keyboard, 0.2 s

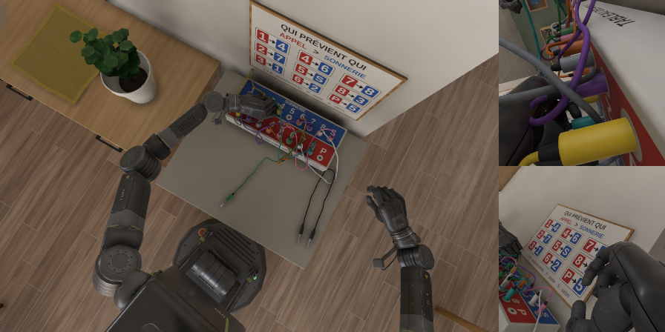R 361 852 55, -35 60 72, -27 -80 54, 10, tips 17 29 106, 18 65 108, 6 43 74, -10 41 66, -21 39 60. L 82 961 388, 68 42 60, -70 12 70, 11, tips 18 -28 107, 17 -66 108, 7 -43 71, -10 -40 65, -21 -39 58. Base. Camera 1050, 0 99 15, 100 0 0

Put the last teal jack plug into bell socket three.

L> z3 thumb 0 1 -1 middle 0 0 1 little 0 0 1
